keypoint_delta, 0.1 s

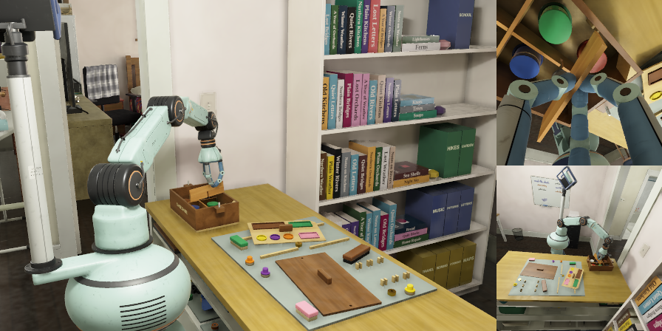R -143 637 1944, 12 98 -13, 66 -17 -73, 1, tips 0 -12 146, 6 4 146, -5 4 146. Base. Camera 1586, 0 28 96, 100 1 0

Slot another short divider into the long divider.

R504500497486503513499502499t500517491i480489485m521488484 B500500500
